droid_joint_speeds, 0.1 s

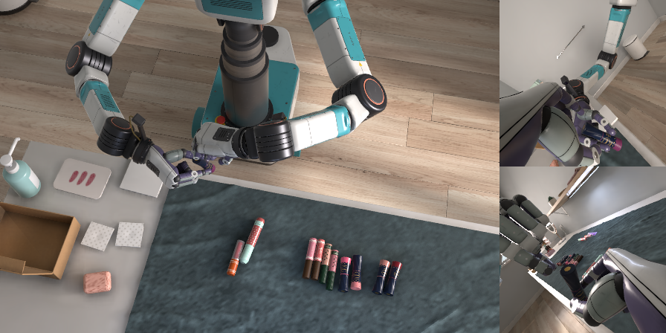R joints 54 30 -41 95 99 -50 36, 567 45 108, -41 87 -26, 91 41 -7, 1, tips 15 31 122, 16 60 122, 7 33 70, -8 29 64, -17 31 56. L joints 79 34 -43 88 110 -86 -55, 562 58 178, 5 -31 -95, 23 93 -29, 32, tips 15 -11 122, 15 -80 123, 6 -36 87, -8 -31 78, -18 -32 70. Torso joints 228. Camera 1155 315 1326, -44 -12 -89, -21 98 -3

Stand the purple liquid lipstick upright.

[0.19, 0.06, -0.07, -0.02, -0.05, -0.28, -0.19, 1.00, 0.000, 0.000, 0.000, 0.000, 0.000, 0.000, 0.000, 0.000, 0.000, 0.000, 0.000, 0.000, 0.000, 0.000, 0.000, 0.31, -0.34, -0.19, -0.44, 0.05, -0.56, -0.35, 0.68, -0.001, 0.017, 0.001, 0.001, 0.012, 0.002, 0.000, 0.000, 0.000, 0.000, 0.000, 0.000, 0.000, 0.000, 0.000, 0.000]
